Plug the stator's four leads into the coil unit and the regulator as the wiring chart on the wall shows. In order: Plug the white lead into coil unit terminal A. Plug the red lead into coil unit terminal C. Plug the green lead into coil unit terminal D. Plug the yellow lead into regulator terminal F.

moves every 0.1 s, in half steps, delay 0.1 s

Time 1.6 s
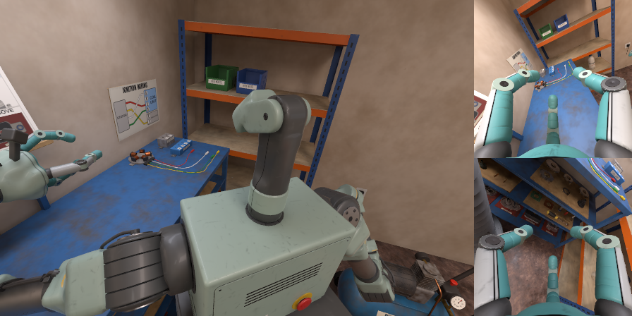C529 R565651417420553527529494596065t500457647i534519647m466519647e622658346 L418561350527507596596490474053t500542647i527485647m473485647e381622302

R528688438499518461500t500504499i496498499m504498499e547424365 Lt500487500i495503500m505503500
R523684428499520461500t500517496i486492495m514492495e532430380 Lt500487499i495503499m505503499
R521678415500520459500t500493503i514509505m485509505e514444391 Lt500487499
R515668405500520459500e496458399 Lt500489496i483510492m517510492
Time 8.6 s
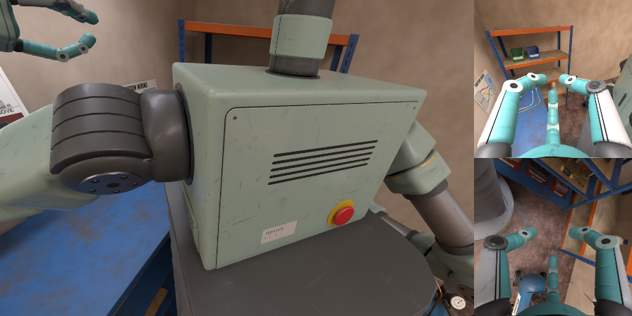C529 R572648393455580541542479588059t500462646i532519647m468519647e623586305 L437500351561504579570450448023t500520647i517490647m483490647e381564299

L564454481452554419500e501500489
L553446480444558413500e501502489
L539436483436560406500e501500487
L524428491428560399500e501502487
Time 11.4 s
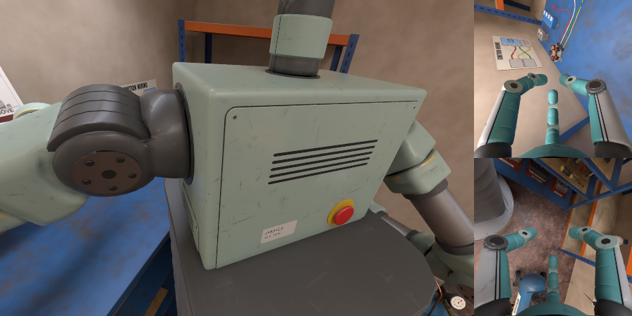C529 R572648393455580540542479588059t500462646i532519647m468519647e623586305 L404581397496557582569561461023t500520647i517490647m483490647e383563284

L514604416444474473500e500498496
L513588420450478478500e499496497
L511572428456480484500e499498497
L509558436463484488500e499498497
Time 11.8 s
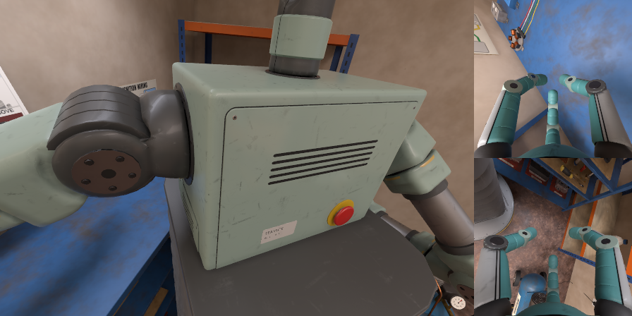C529 R572648393455580541542479588059t500462646i532519647m468519647e623586305 L405599384497579561583536457023t500520647i517490647m483490647e383563283

L510544446471486490500
L509532457478490494500
L506522469484492496500
hold
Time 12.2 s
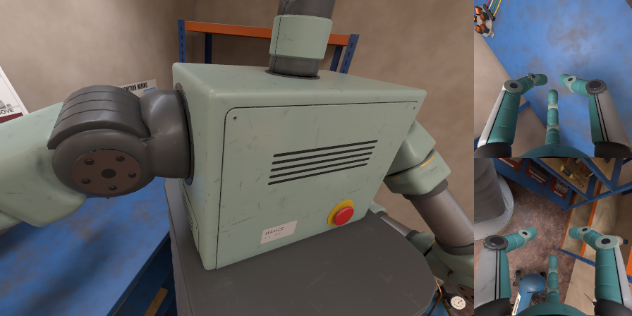C529 R572648393455580540542479588059t500462646i532519647m468519647e623586305 L407608375498589546588524459023t500520647i517490647m483490647e383563282

L501504489
hold
L502498497
hold
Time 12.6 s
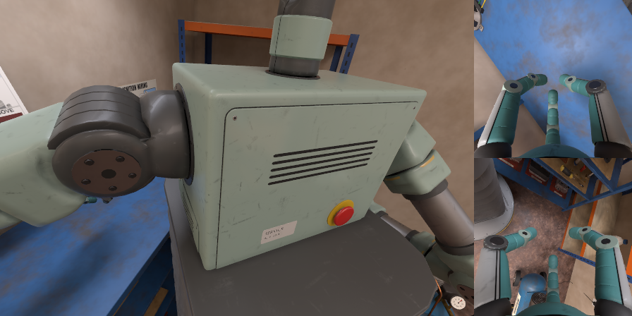C529 R572648393455580540542479588059t500462646i532519647m468519647e623586305 L407610372498591542589521460023t500520647i517490647m483490647e383562282

L503496499
hold
B502499499
B507495496
B515490492
B524484488
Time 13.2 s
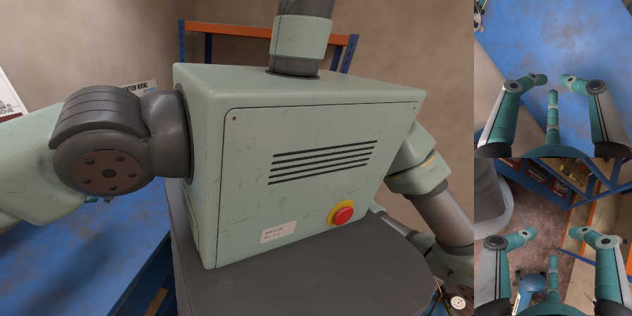C529 R572647394456580541543479588059t500462646i532519647m468519647e623586306 L407610374498590543589521459023t500520647i517490647m483490647e383562284

B532479484
B539473481
B545469477
B551465474
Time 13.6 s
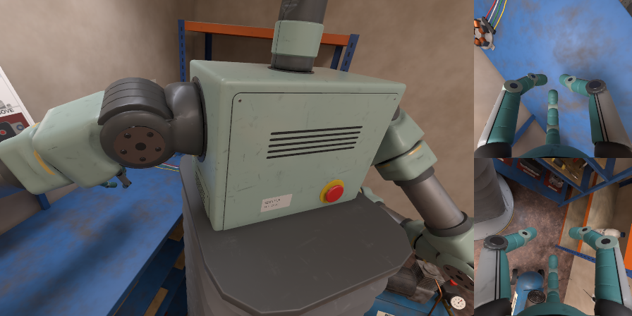C529 R579648407458580543547479586059t500462646i532519647m468519647e625586316 L413610395500590543587521455023t500520647i517490647m483490647e385563303

B555462472
B559459470
B561457469
B562456468
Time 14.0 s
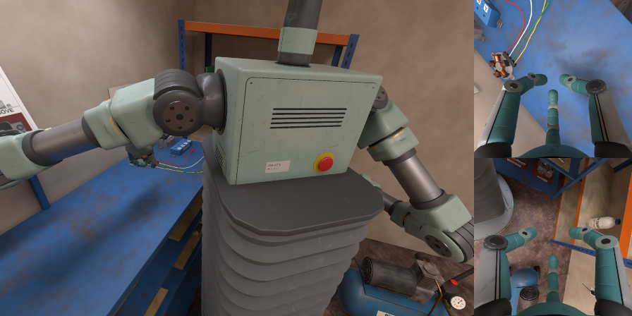C529 R592648429461580546554479582059t500462646i532519647m468519647e630586333 L425610429503590543583521448023t500520647i517490647m483490647e389562339

B562457468
B561458469
R501498496 B559459470
B555461472
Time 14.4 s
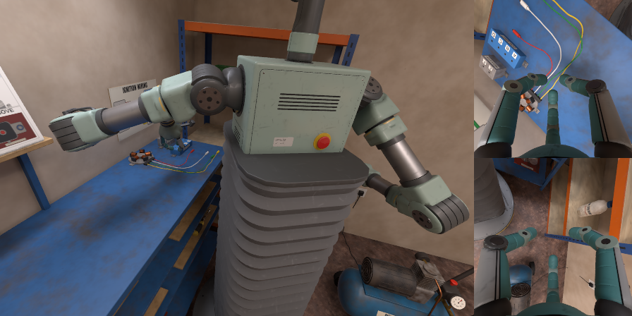C529 R608648452465580549560479577059t500462646i532519647m468519647e638586352 L442610467507591542578521441023t500520647i517490647m483490647e398562379

L502496494500500500500 B551465474
B545469477
B539474480
B532479484
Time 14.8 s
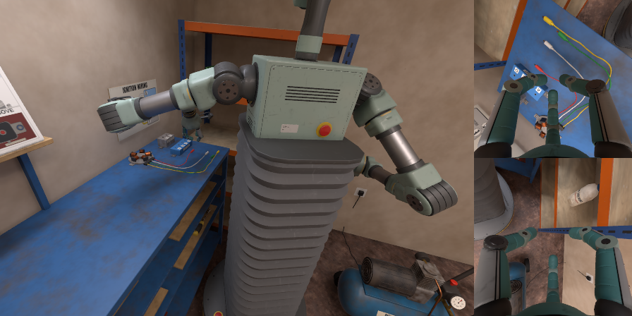C529 R622648469468580551566479573059t500462646i532519647m468519647e645586368 L458610495510591541574521436023t500520647i517490647m483490647e408562412

B524484488
B515489492
L497498495 B507495496
hold
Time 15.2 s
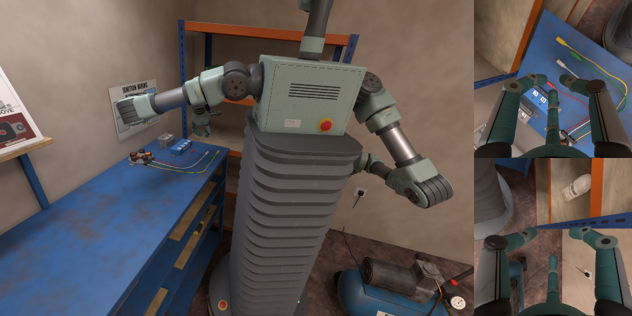C529 R629648476470580552568479570059t500462646i532519647m468519647e649586375 L466610508511591540572521434023t500520647i517490647m483490647e414562428

hold
hold
hold
hold
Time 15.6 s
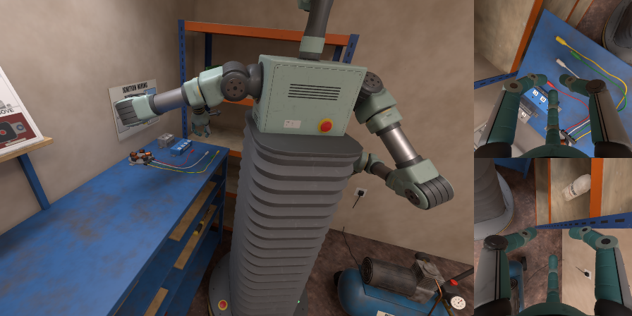C529 R628648475470580553568479570059t500462646i532519647m468519647e649586376 L465610507511591541572521434023t500520647i517490647m483490647e414562429

hold
hold
hold
hold
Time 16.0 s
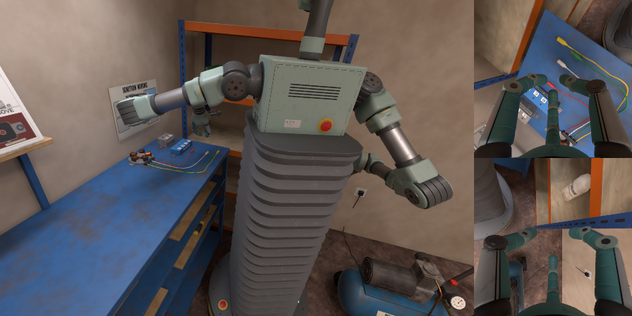C529 R629648476470580552568479570059t500462646i532519647m468519647e649586376 L466610508511591541572521434023t500520647i517490647m483490647e415562430

E507502
E530507
E563516
E594523
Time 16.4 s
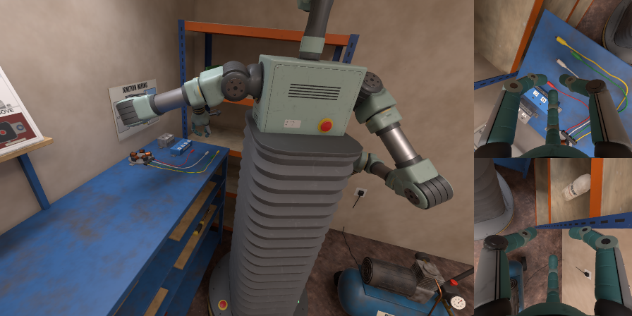C529 R629648475470580552568479570059t500462646i532519647m468519647e650586376 L466610507511591541572521434023t500520647i517490647m483490647e415562430

E609527
E602526
E574519
hold
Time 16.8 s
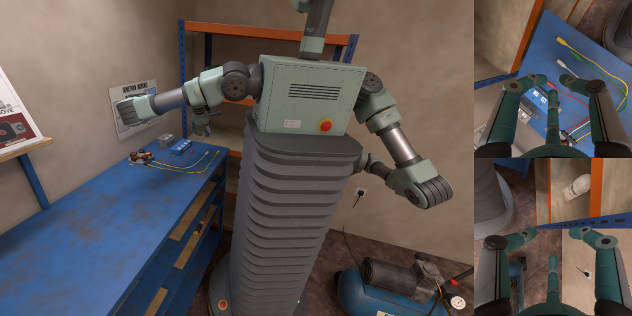C529 R629648475470580552568479570059t500462646i532519647m468519647e650586376 L466610507511591541572521434023t500520647i517490647m483490647e415562430

hold
hold
hold
hold
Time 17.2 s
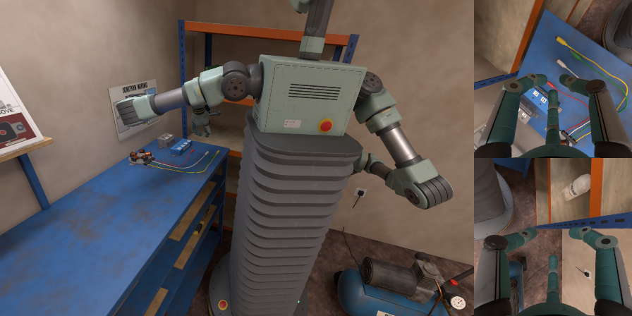C529 R629648475470580552568479570059t500462646i532519647m468519647e650586376 L466610507511591541572521434023t500520647i517490647m483490647e415562430

hold
L490506507504510507500t500501500i502499500m498499500
L479514516508522515500t500510500i509495500m491495500
L465526528512536522500t500518500i516491500m484491500
L456534538515546531500t500523500i521488500m479488500
L449538542518554533500
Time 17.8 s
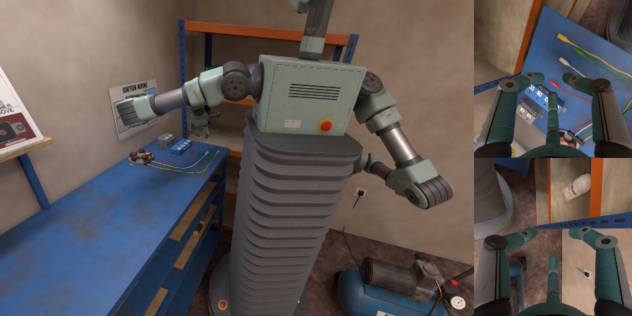C529 R629648475470580552568479570059t500462646i532519647m468519647e650586376 L463612509510590542565526429040t500530647i524486647m476486647e415563429

L446540545519556538500
L443542545519558538500
L443542545519558538500
L443542545519558538500
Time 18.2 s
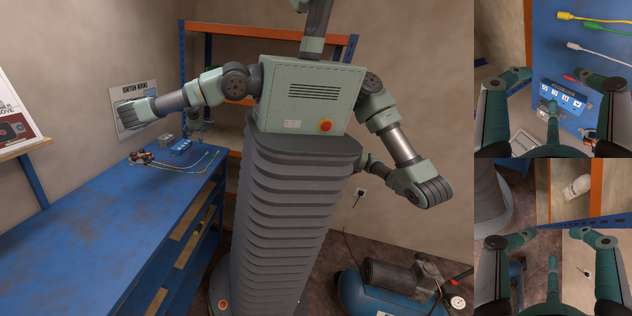C529 R629648475470580552568479570059t500462646i532519647m468519647e650586376 L455618516507587548538542418075t500546647i539477647m461477647e416565428

L446540543521556536500
L453534538518548531500
L464526529515540525500
L478516518509526517500
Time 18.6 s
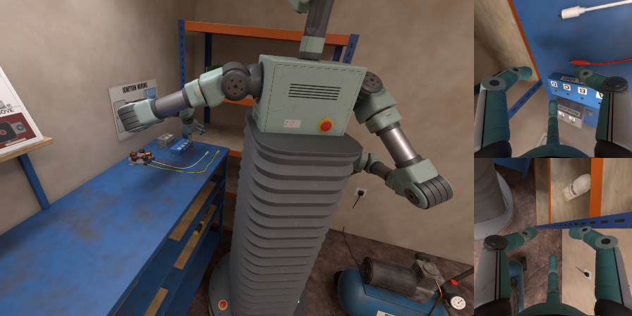C529 R629648475470580552568479570059t500462646i532519647m468519647e650586376 L447624523506583555505555416076t500546647i540477647m460477647e416567427

hold
L496500502
hold
hold
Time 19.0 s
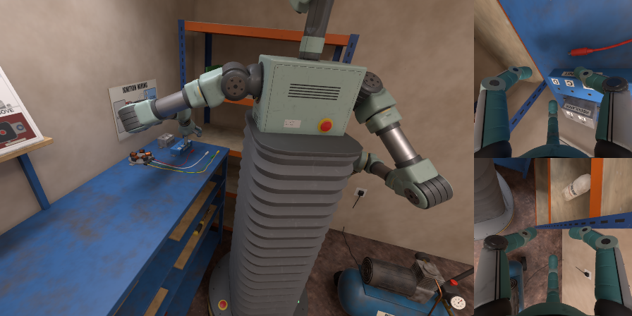C529 R629648475470580552568479570059t500462646i532519647m468519647e650586376 L444626526507582557491558419076t500546647i540477647m460477647e417567427

hold
L501504501
L503510503
L503520503
L504526501
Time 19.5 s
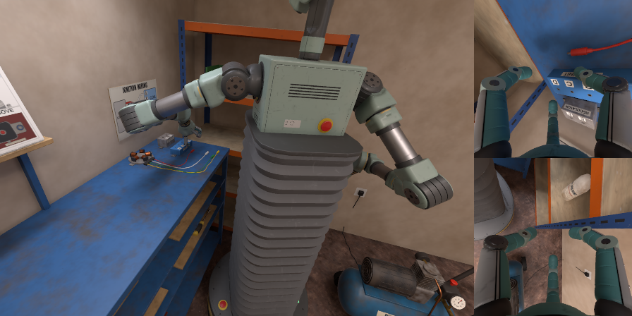C529 R629648475470580552568479570059t500462646i532519647m468519647e650586376 L444628526507582557491557419076t500546647i540477647m460477647e417567427

L503532500
L506532497
L513526495
L521514492
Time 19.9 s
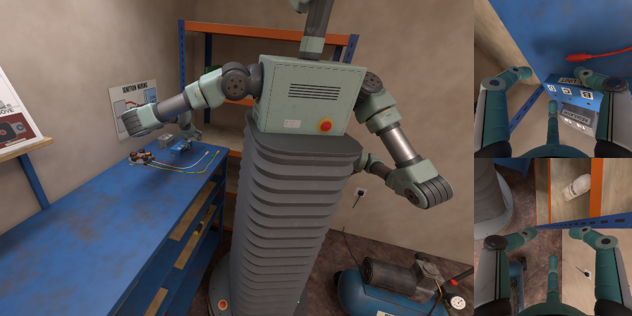C529 R629648475470580552568479570059t500462646i532519647m468519647e650586376 L444632527507582557491558419076t500546647i540477647m460477647e418571428

L531506491
L534500491
L532498489
L527498492
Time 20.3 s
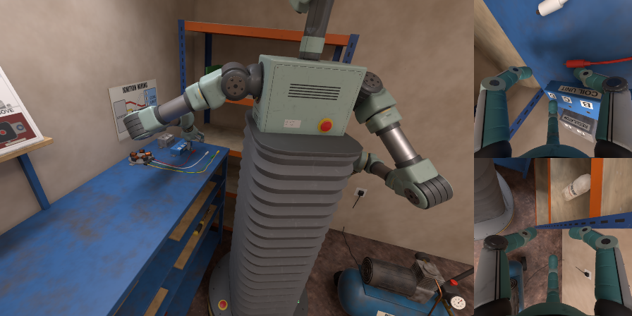C529 R629648475470580552568479570059t500462646i532519647m468519647e650586376 L448634526507582557491558419076t500546647i540477647m460477647e420573427

hold
L511496497
hold
hold
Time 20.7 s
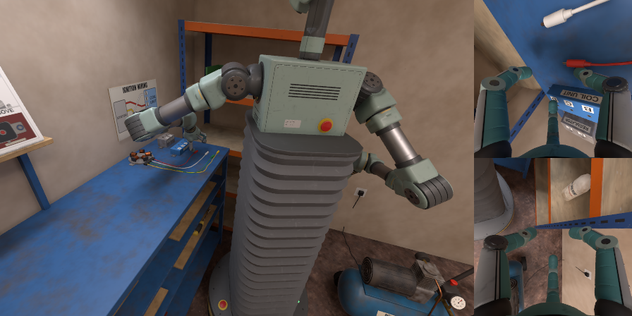C529 R629648475470580552568479570059t500462646i532519647m468519647e650586376 L451634525507582557491557419076t500546647i540477647m460477647e421575427

hold
L500472497t500496500i496502500m504502500e496492499
L500448497499498501500t500495500
L510438490489486497500t500495500i496502500m504502500
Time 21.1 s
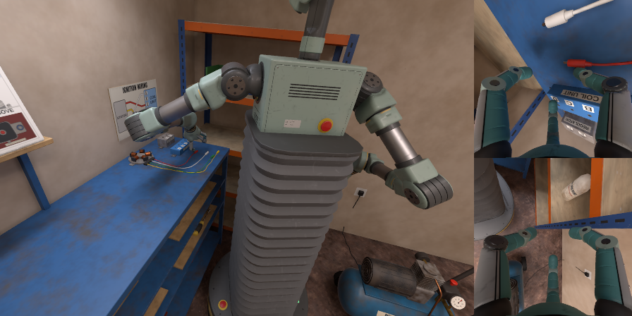C529 R629648475470580552568479570059t500462646i532519647m468519647e650586376 L451633525507582557491558419072t500544647i538478647m462478647e421575427

L525448482479470494500t500499500i499501500m501501500
L538472475469456490500t500489498i486508497m514508497
L543494469461448488500t500498500i497502500m503502500
L544508468457444487500t500488497i486508496m514508496
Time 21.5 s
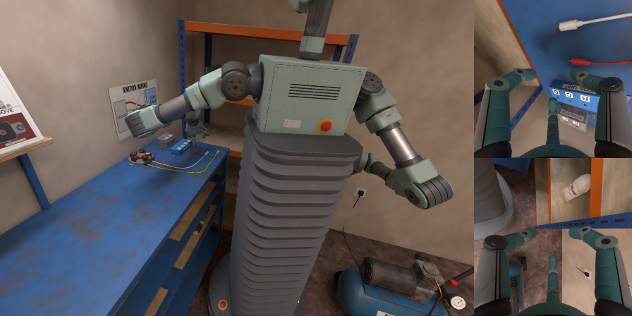C529 R629648475470580552568479570059t500462646i532519647m468519647e649586376 L454626522502587549505549413055t500536646i530482646m469482646e420573431

L544516468457444487500t500503501i504498501m496498501
L543518469457442487500
L542520468457442487500
L542520468457444487500
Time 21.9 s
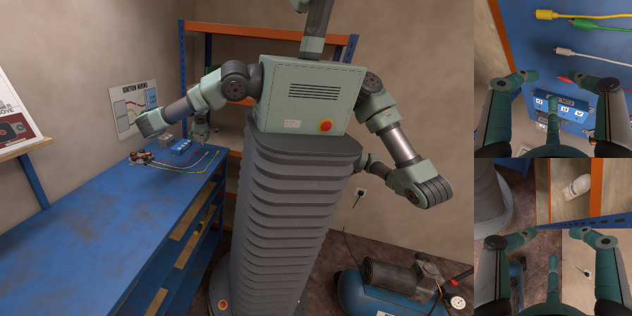C529 R629648476470580552568479570059t500462646i532519647m468519647e649586376 L460629517497596528534528410056t500537647i531482646m469482646e424577440

L540520469459446486500
L535518472464452488500i501499500m499499500
L526512478473462491500
L518508484481474493500
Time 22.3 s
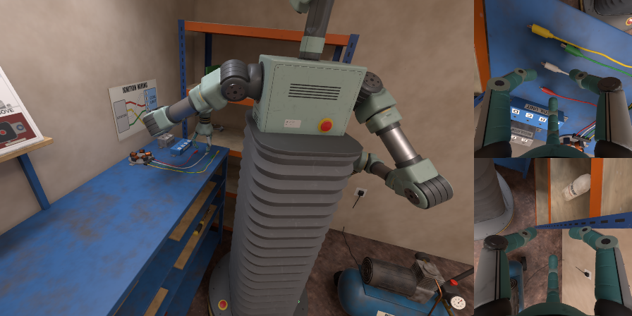C529 R629648475470580552568479570059t500462646i532519647m468519647e649586376 L466633512499600508558507419060t500538647i533481646m467481646e427578449

hold
L504500496496494499500
hold
hold
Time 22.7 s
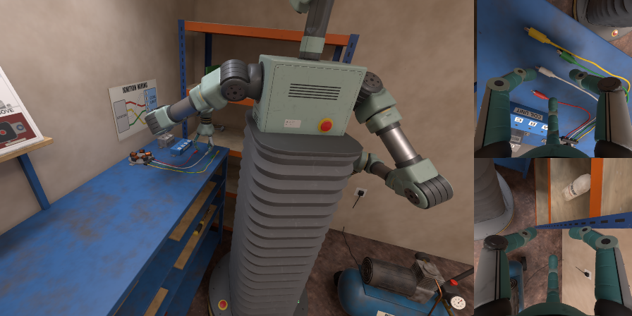C529 R629648475470580552568479570059t500462646i532519647m468519647e649586376 L467634511500600502565501424061t500538647i533481646m467481646e428578452

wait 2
Lt500489500m509505500
Lt500481500m516509501
Lm515509500
Lm510506500
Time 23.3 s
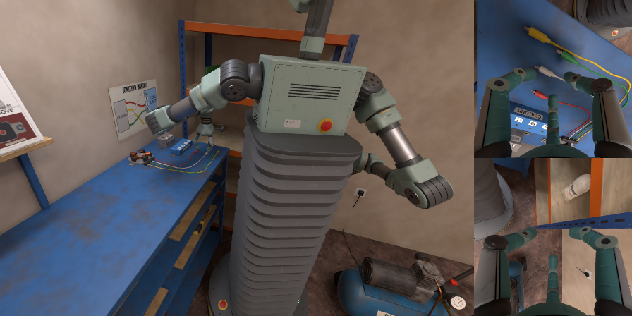C529 R629648475470580552568479570059t500462646i532519647m468519647e649586376 L467634511500600502565501424044t500525647i533481646m476486647e428578452

hold
hold
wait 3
L503504497
L503512497
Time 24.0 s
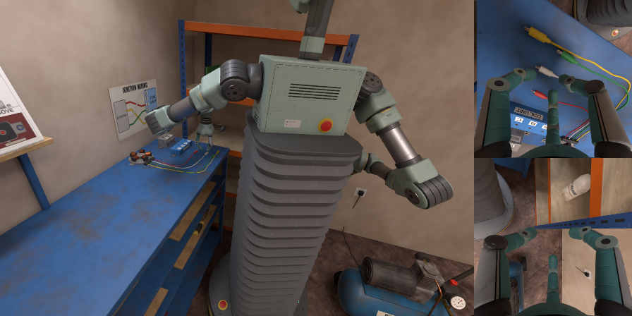C529 R629648475470580552568479570059t500462646i532519647m468519647e649586376 L467634511500600502565501424035t500519647i533481646m483490647e428578452

L503520497
L501524496
L501522496
L501520499
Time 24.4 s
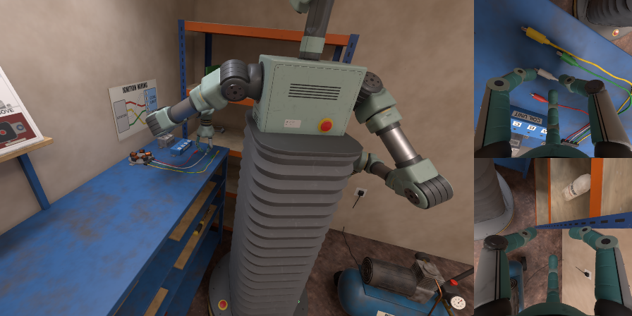C529 R629648475470580552568479570059t500462646i532519647m468519647e649586376 L468637511500600501565501424035t500519647i533481646m483490647e429580451

L501516499
L501514499
L501512499
L501508499
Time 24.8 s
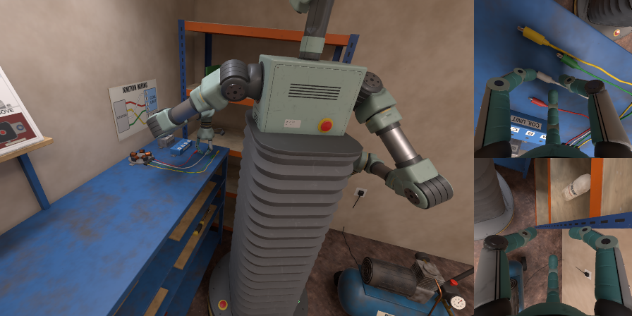C529 R629648475470580552568479570059t500462646i532519647m468519647e649586376 L468639511500600502565501424035t500519647i534481646m483490647e430581451

L501506499
hold
hold
hold
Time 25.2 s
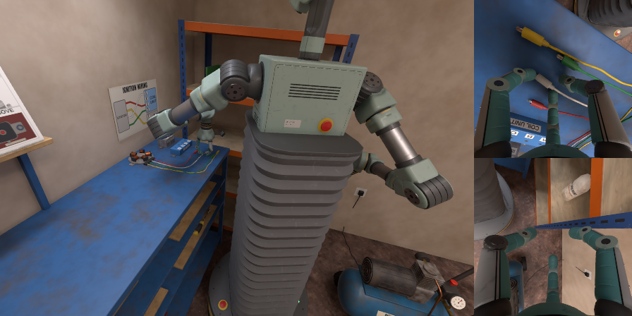C529 R629648475470580552568479570059t500462646i532519647m468519647e649586376 L468641511500600502565501424036t500519647i534480646m483490647e430582450

hold
hold
Lt500491500m508505500
hold
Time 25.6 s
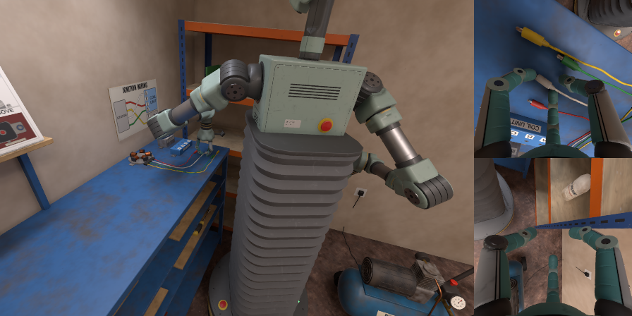C529 R629648475470580552568479570059t500462646i532519647m468519647e649586376 L468641511500600502565501424035t500519647i534480646m483490647e430582450

hold
hold
hold
hold
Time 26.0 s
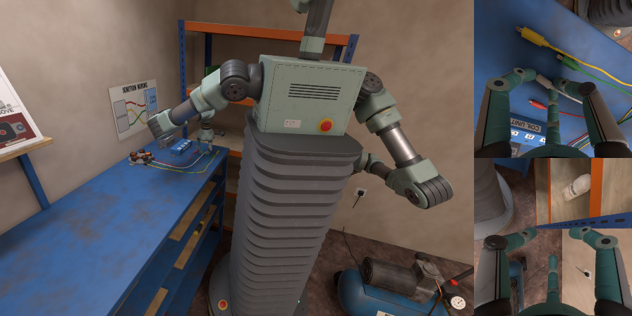C529 R629648475470580552568479570059t500462646i532519647m468519647e649586376 L468641511500600502565501424024t500510647i534480646m491495647e430582450

hold
hold
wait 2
L500492497506498497500e498506484
L498488496514498494500
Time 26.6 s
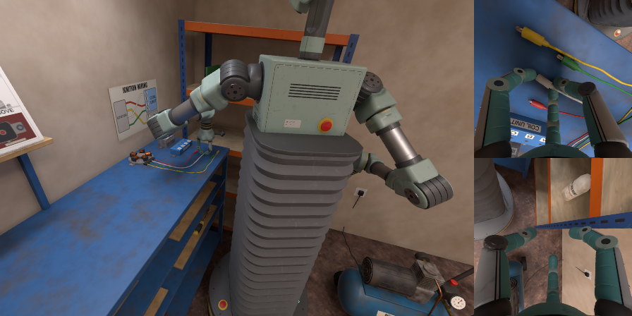C529 R629648475470580552568479570059t500462646i532519647m468519647e649586376 L468641511500600502565501424023t500510647i534480646m491495647e430582450

L498482493525498491500
L498480490535500486500
L498480490545500485500
L498480490548500485500
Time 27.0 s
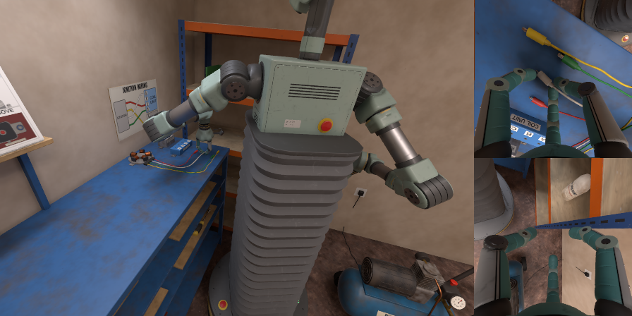C529 R629648475470580552568479570059t500462646i532519647m468519647e649586376 L468639511505599514566507425024t500510647i534480646m491495647e429583444

L500484492545500485500
L498486493539502488500
L498490496528502491500
hold
